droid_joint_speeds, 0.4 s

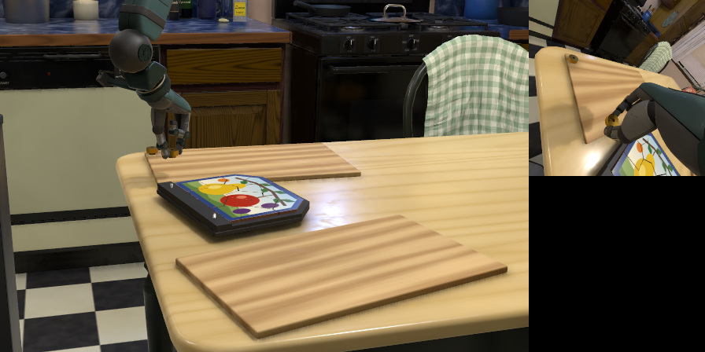R joints -52 85 125 -66 1, 241 261 820, 0 1 -100, 62 79 1, 10, tips 15 30 124, 16 66 125, 6 44 63. Torso joints 877. Base. Camera 409 -1138 1198, 1 96 -29, 100 0 2

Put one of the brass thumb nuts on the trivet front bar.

[0.56, 0.23, 0.20, -0.43, 0.00, 1.00, 0.000, 0.000, 0.000, 0.000, 0.000, 0.000, 0.000, 0.000, 0.000, 0.000, 0.000, 0.000, 0.000]
